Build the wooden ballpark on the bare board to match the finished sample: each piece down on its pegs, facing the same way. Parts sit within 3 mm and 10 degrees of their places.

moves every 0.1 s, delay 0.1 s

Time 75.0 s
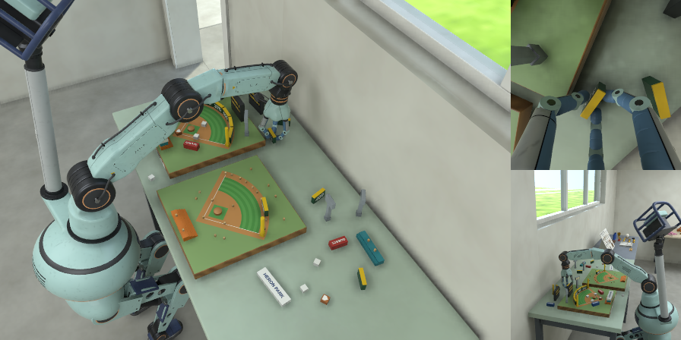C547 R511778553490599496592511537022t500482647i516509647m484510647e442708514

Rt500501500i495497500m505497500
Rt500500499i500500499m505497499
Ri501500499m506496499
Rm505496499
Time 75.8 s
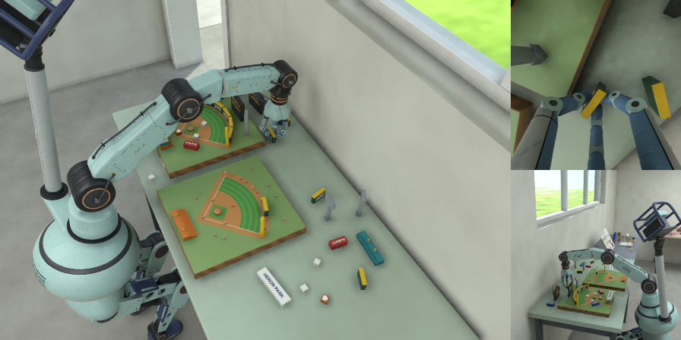C547 R511778553490599496592511537010t500483647i509507645m492507646e442708514

Rt500509496i497495498m505493496
Ri498494498m504493496
hold
R500499500i499494498m503492497
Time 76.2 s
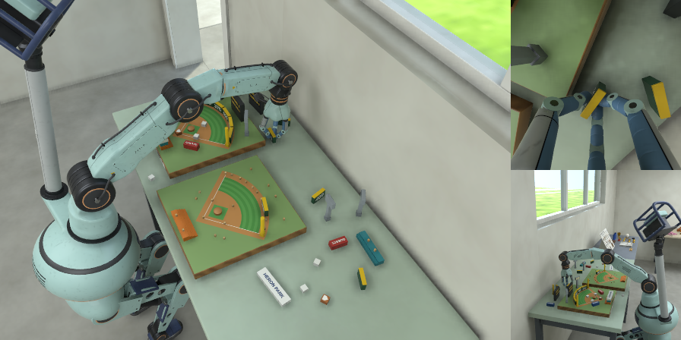C547 R511778553490599496592511537008t500483647i508507645m493507645e442708514

R500496500
R500490500i499494498m502492497
R500477499500501500500
R500465495
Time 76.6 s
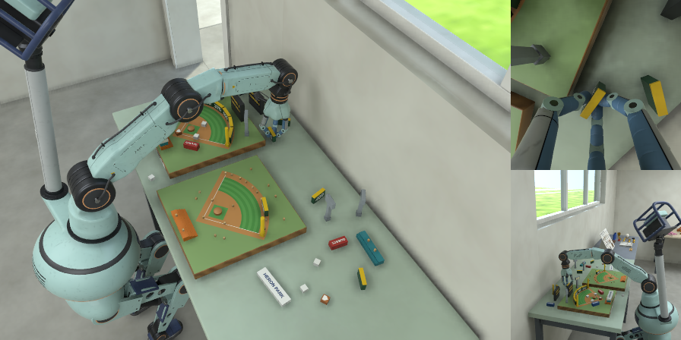C547 R511773552489599496592511537009t500483647i508506645m493506645e441707514

R499461484500502500500i500494498m501492497
R498465470500504500500
R496475453500507500500
R495487441500508500500
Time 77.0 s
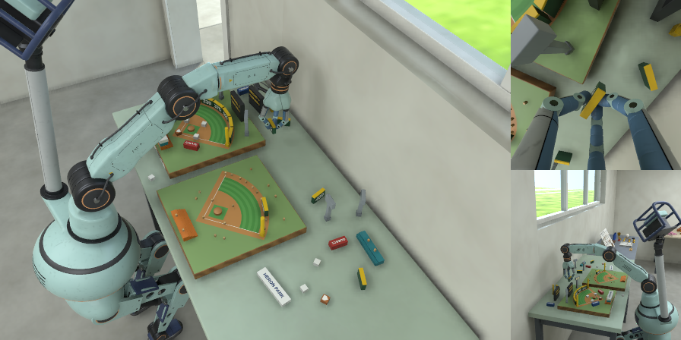C547 R510759543490599496594511533009t500483647i508506644m493506645e438697506

R495496436500509501500t500510495i501493499m501492498
R495499435500509501500
R495500434500509500500
R495500434499510500500t500510496i494496497m505495496
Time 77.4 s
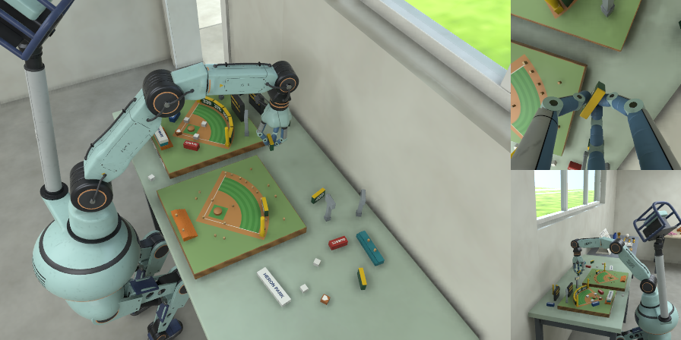C547 R508758516489599499597511520009t500483647i508506645m493506645e431686494

R495500432499510500500
R495500433499509500500
R495500433499509500500
R495500434500509501500
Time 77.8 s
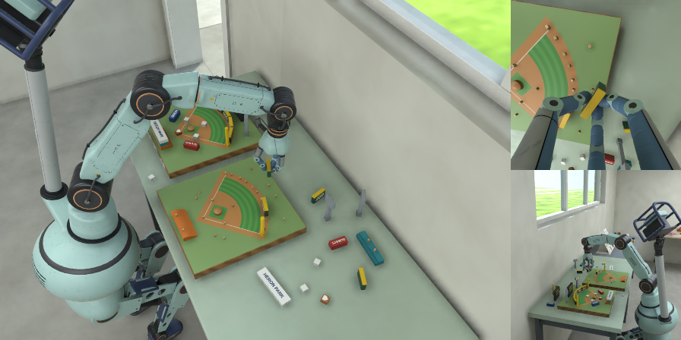C547 R506758486489599500599511506008t500483647i507507645m493507645e427681484

R495500434500509501500
R496500438499509500500i496494497
R496500449499507500500
R497501463499505501500
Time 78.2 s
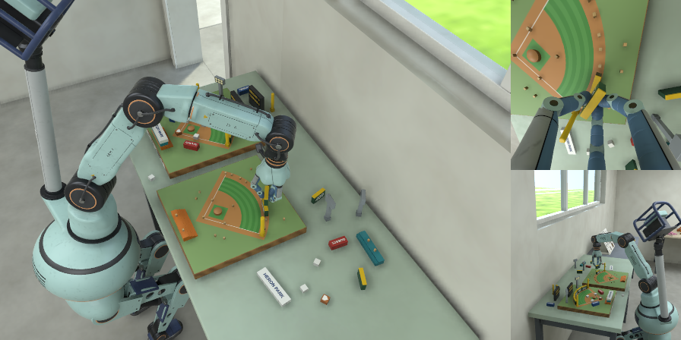C547 R504758457489599502599512491008t500483647i507507645m493507645e428680475

R499506479499503501500
R500512492
R500518498
R500521500
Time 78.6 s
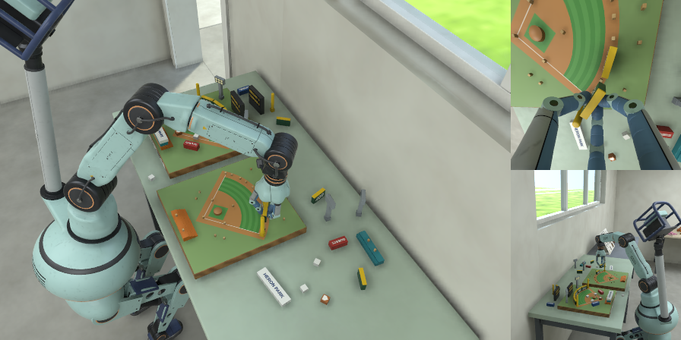C547 R503761451488599502599512489008t500483647i507507645m493507645e430682473

R500516500
R500509500
R500504501
hold
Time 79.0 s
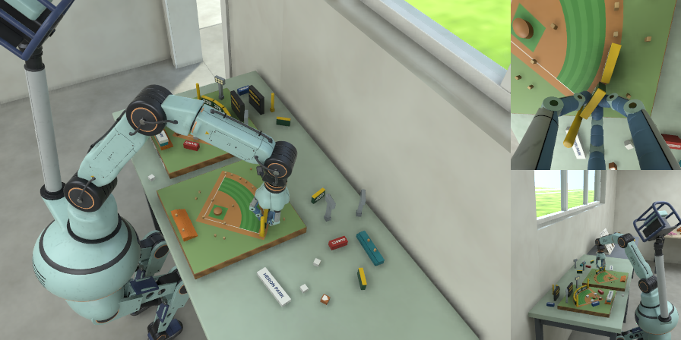C547 R503767451488599502599512489008t500483647i507507645m493507645e431682473

R500500500
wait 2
Ri496493497m504493497
hold
R500501500500500499500
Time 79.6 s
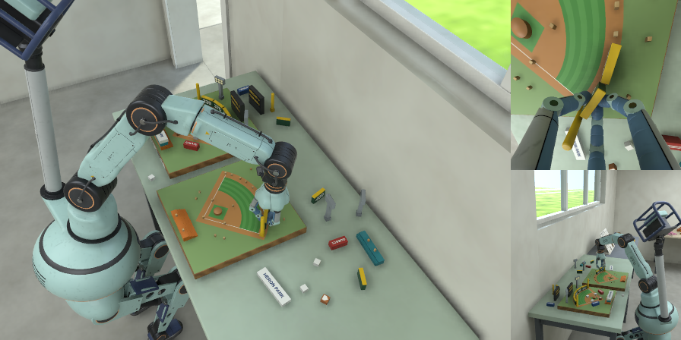C547 R503767451488599502599512489008t500483647i507507645m493506645e431682473

R500502500501501499500
R499502500501501499500
R499503499501501499500
R500503500
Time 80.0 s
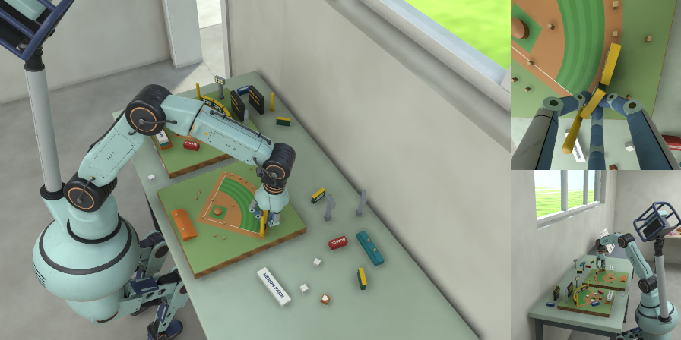C547 R503768451489599503599511488008t500483647i507506645m493506645e430682472

R500503500
R500503500
R500503500
R500503500
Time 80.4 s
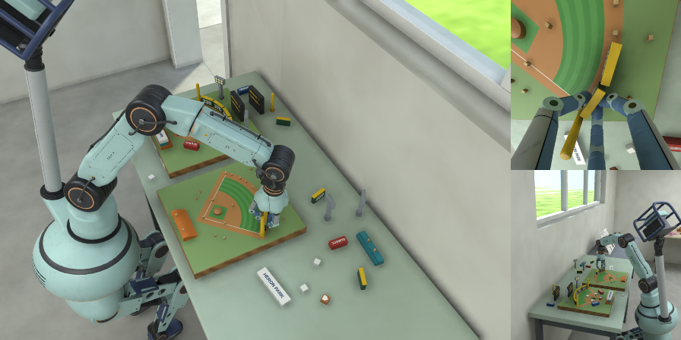C547 R503769451490599503599511487008t500483647i507506645m493506645e430682472

R500504500
R500505500
R500506500
Ri497493497
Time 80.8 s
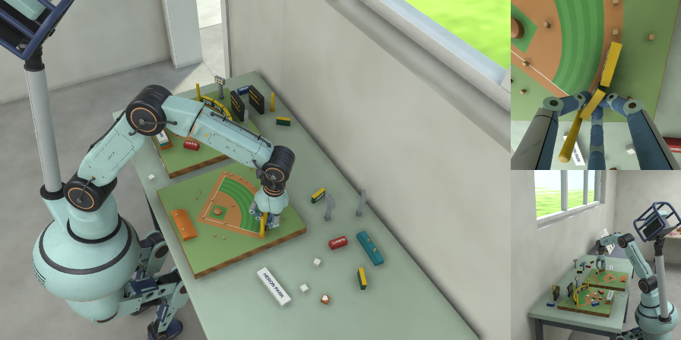C547 R503770451490599503599511487008t500483647i507506644m494506645e431682472

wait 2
R500502500
R500501500
R500499500
R500496500
R500496500
R500497500
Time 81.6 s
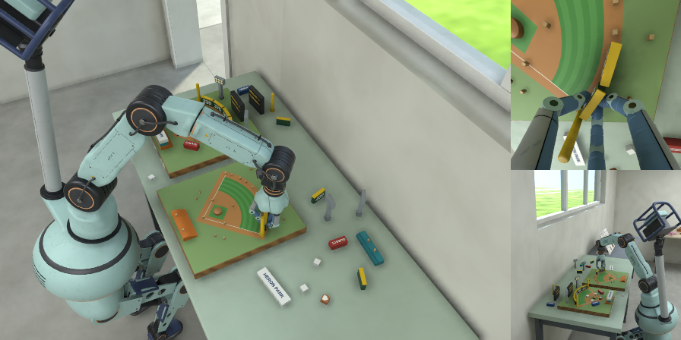C547 R503769451490599503599511487008t500483647i507506644m494506645e430682472

hold
Ri498493497m503494497
hold
Ri496495497m505495497
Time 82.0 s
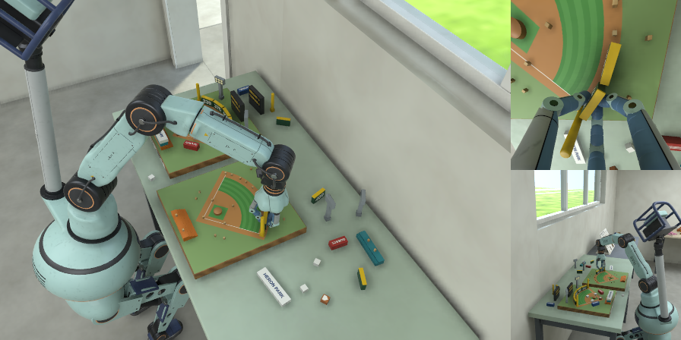C547 R503769451490599503599511487008t500483647i507506644m494506645e430682472

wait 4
R500501500
R500502500500501499500
R500502500
R500502500
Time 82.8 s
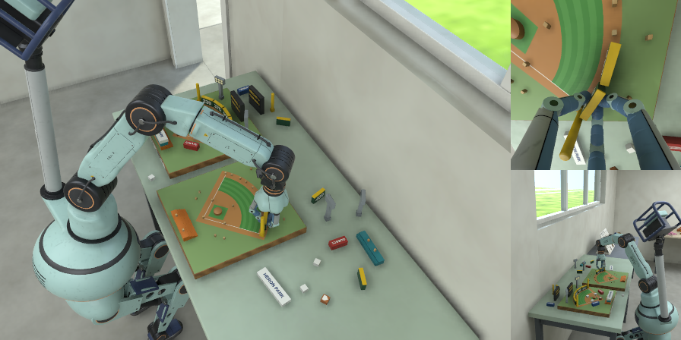C547 R503770451490599504599510487008t500483647i507506644m494506645e430682472

R500503500
R500503500
R500503500
R500504500
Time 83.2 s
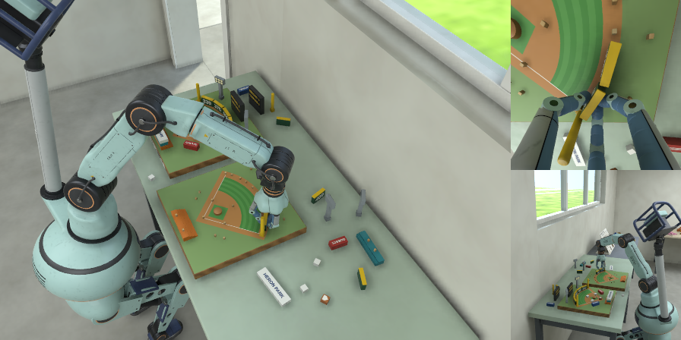C547 R503771451491599504599510487008t500483647i507506644m494506645e430682472

R500504500
R500503500
hold
hold
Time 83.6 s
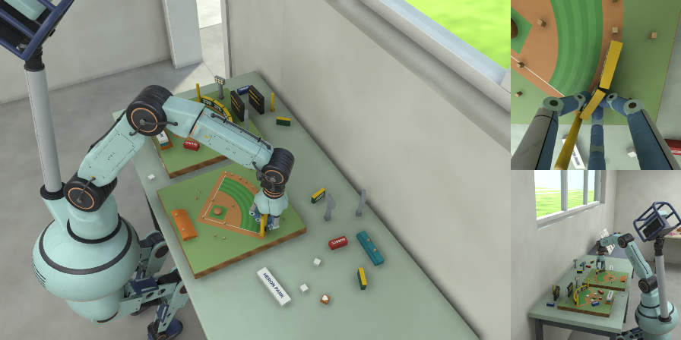C547 R503772451490599504599510487008t500483647i507507645m494507645e431682472

Rt500507497i497496498m503496498
Rt500502499i499499499m501499499
Rt500499500i501501500m499501500
Rt500497500i503501500m497501500
Rt500495500i504502500m495502500
Rt500489499i514506501m484507501
Rt500493499m486506501
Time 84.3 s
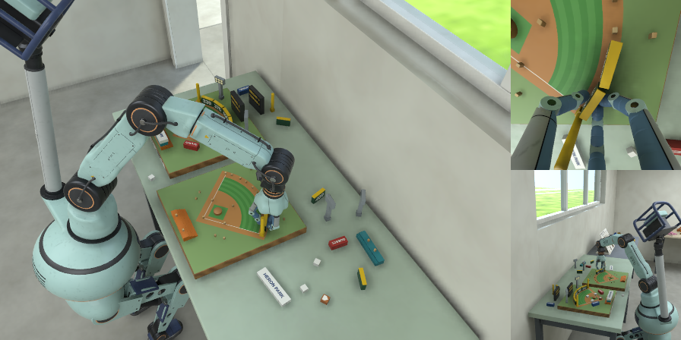C547 R503772451490599504599510487021t500476647i513509645m488510645e431682472

Ri510504501m490504501
Rt500501500i505502501
Rt500501500m498500501
Ri501500501
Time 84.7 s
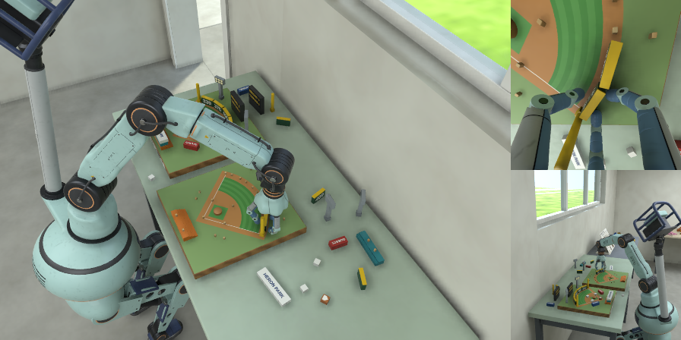C547 R503772451490599504599510487038t500473647i523514646m477513647e431682472

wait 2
R500495500
R500487500
R500473500
R500461500
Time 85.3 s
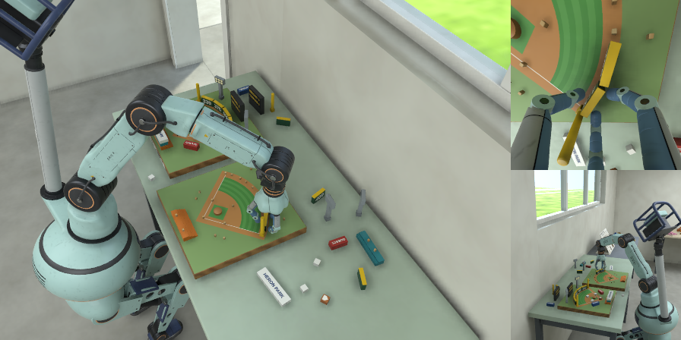C547 R503766451491599504599510487038t500473647i523513647m477513647e429681472

R500455500
R500457500
R500469500
R500482500
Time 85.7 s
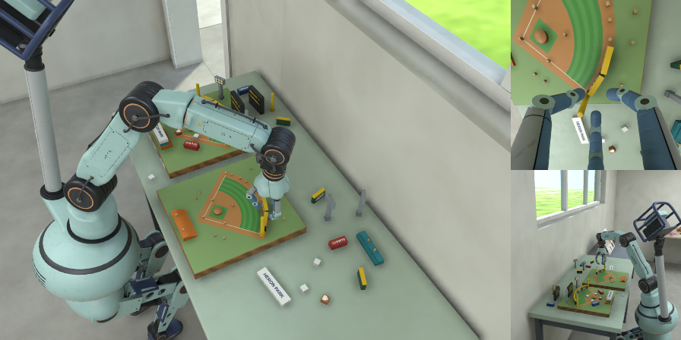C547 R503749451491600503599510487038t500473647i523513647m477513647e426679473

R500493500
hold
hold
hold
B499497500
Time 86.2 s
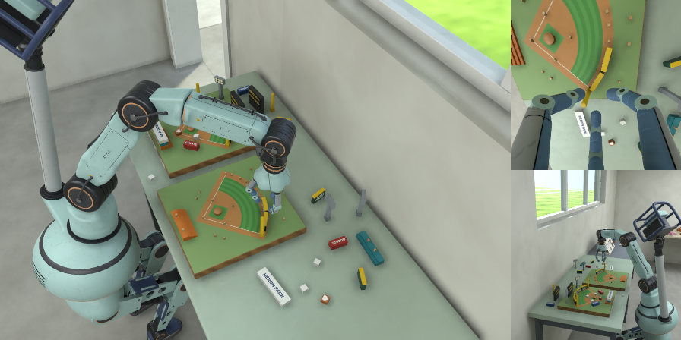C547 R503747451490599504599510487038t500473647i523513647m477513647e426679472

B499494500
B498490500
B497488500
B496485500
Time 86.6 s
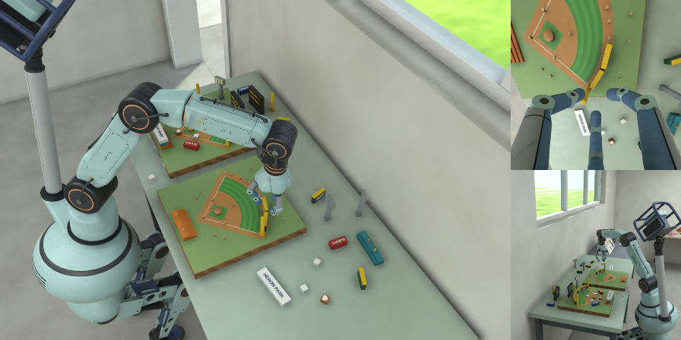C547 R505747448490599503599510487038t500473647i523513647m477513647e428679469

B496482500
B495479500
B494476499
B494474499
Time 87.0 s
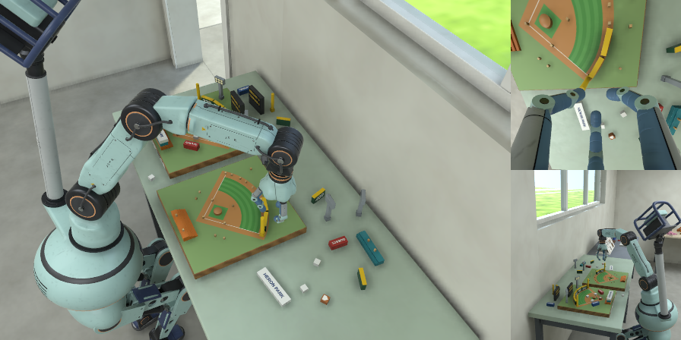C547 R508747441490599503599510487038t500473647i523513647m477513647e432679461

B494471500
B493470500
B492467500
B492466500
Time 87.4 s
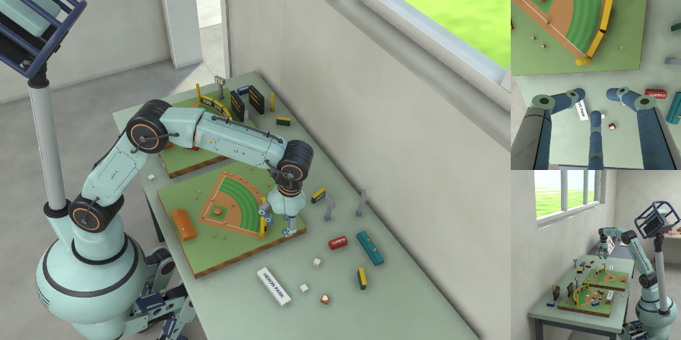C547 R514747429490599503599510486038t500473647i523513647m477513647e437679449

B492464500
B491463499
B491462499
B491462500
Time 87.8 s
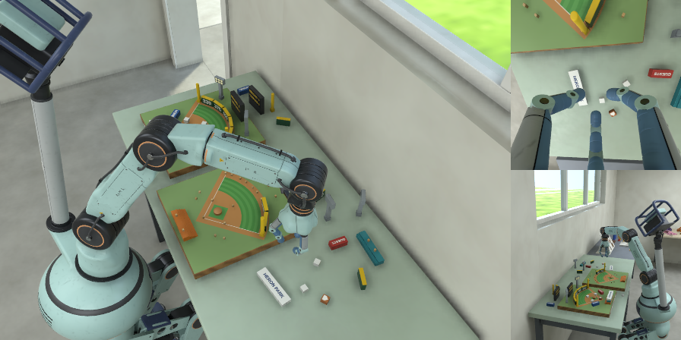C547 R520747414490599504599510486038t500473647i523513647m477513647e444679434

B491461500
B490460500
B490460499
B491460499
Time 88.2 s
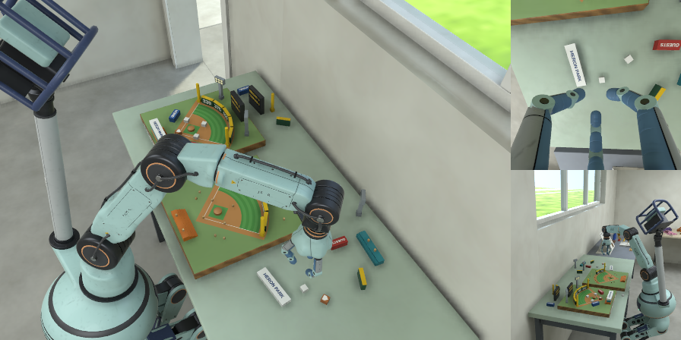C547 R527747398490599504599510486038t500473647i523513647m477513647e451679418

B491461500
B491462500
B491462500
B492463499
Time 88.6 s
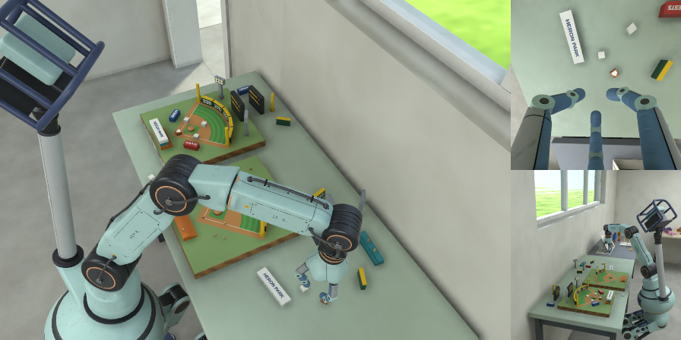C547 R535747382491599504599510486038t500473647i523513647m477513647e458679402

B492465500
B492467500
B492469500
B493471499
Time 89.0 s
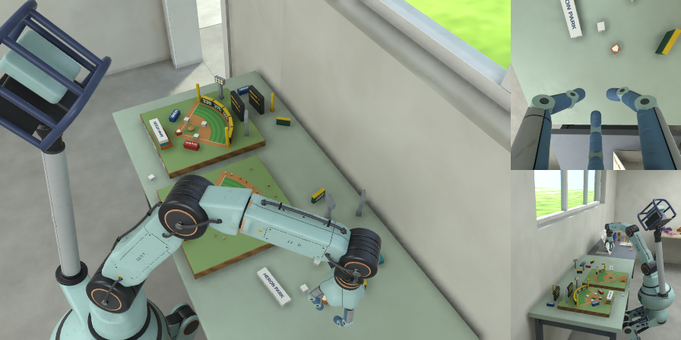C547 R542747366490599504599510486038t500473647i523513647m477513647e465679388

B494473499
B495476500
B495478500
B495481500
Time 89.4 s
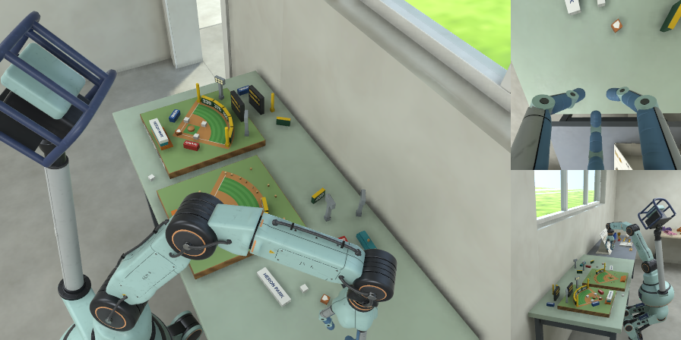C547 R546747357490599504599510486038t500473647i523513647m477513647e469679378

B496484500
B497487500
B498490500
B498493500
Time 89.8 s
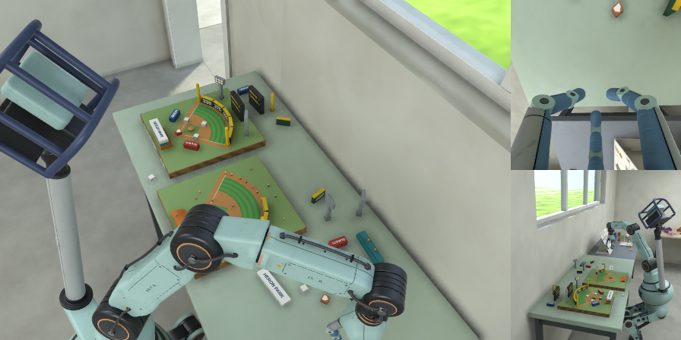C547 R549747351490599504598510486038t500473647i523513647m477513647e472679373

B499496500
hold
hold
R500495500i499499500m501499500
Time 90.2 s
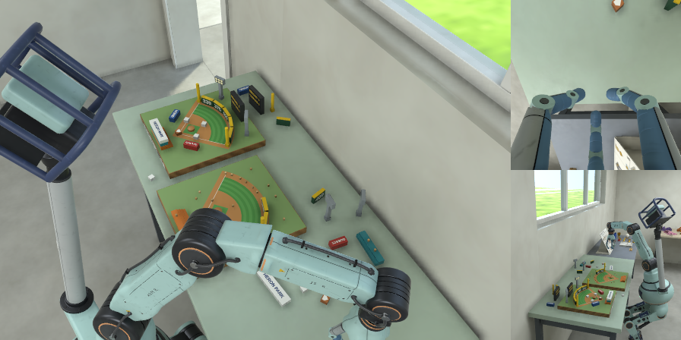C547 R549747350490599504598510486038t500473647i523513647m477513647e472679372

R499490501t500501500
R497491506500503500500
R495494515499507499500
R489496531498515499500
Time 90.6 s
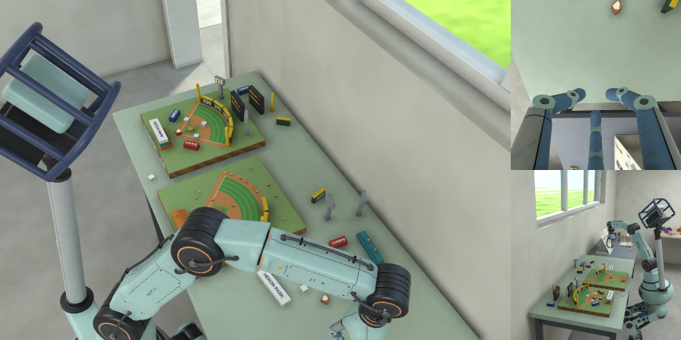C547 R548744353491600504598509481035t500474647i522513647m478513647e470678373

R482498546497523498500
R477501558497529497500
R475505563497532497500
R475513564498532497500
